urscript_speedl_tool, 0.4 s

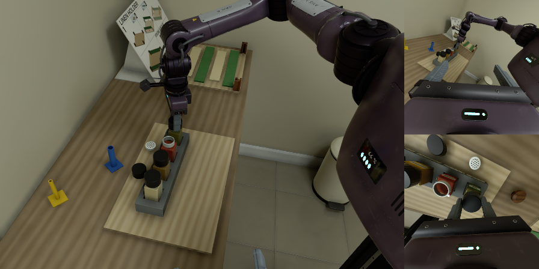R -41 672 741, -1 100 0, -26 0 96, 43. L 49 436 180, 2 16 99, 90 -44 6, 110. Camera 805, 5 70 71, 100 -7 0

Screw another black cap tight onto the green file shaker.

speedl(in_tool([0.001, 0.000, 0.002, -0.01, 0.00, 2.15]), a=5) # right
rq_move(166) # right
speedl(in_tool([0.000, 0.000, 0.000, 0.00, 0.00, 0.00]), a=5) # left
rq_move(0) # left
